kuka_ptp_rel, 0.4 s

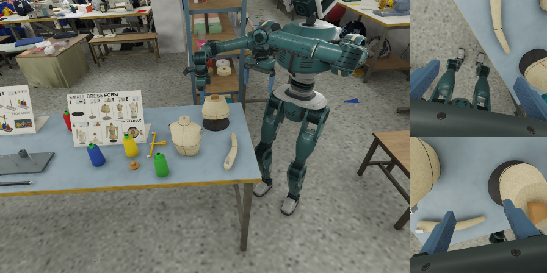R joints 65 58 -57 101 -101 103 90, 458 -316 255, 0 0 -100, -78 -62 0, 70. L joints 109 12 -87 89 -71 97 -101, 416 -12 402, 0 0 -100, 0 -100 0, 110. Torso joints 490. Base. Camera 1244 503 906, -53 -56 -63, -69 72 -5

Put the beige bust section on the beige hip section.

R: PTP_REL {A1 9.35, A2 -15.79, A3 -2.17, A4 -24.78, A5 -5.54, A6 2.50, A7 -4.02}
R: GRIP(82.5)
